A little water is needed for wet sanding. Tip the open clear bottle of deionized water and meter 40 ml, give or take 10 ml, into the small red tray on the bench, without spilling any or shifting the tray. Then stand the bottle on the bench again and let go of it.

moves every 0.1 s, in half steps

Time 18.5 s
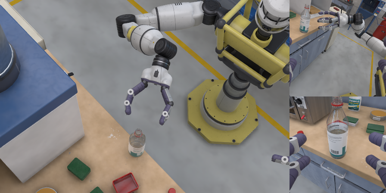C560 R525865431473535410404500529140t529417735i529583735m471583734r471417734e500901593 L669821392415524547538466586202t529617735i529383734m471383734r471617734e785907376

R508474525513500495500
R504482516510500497500
hold
R501494502
hold
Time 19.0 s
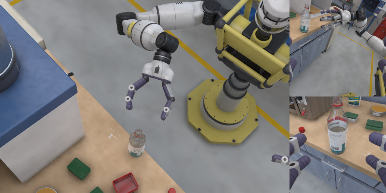C560 R526862435474541413404500529140t529417735i529583735m471583734r471417734e500894592 L669821392415524547538466586202t529617735i529383734m471383734r471617734e785907376

hold
hold
hold
hold
hold
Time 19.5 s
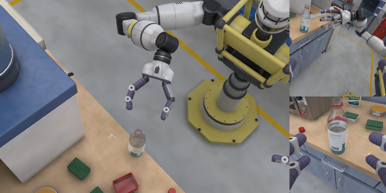C560 R526862434474541413404500529140t529417735i529583735m471583734r471417734e500894592 L669821392415524547538466586202t529617735i529383734m471383734r471617734e785907376

hold
hold
hold
hold
hold
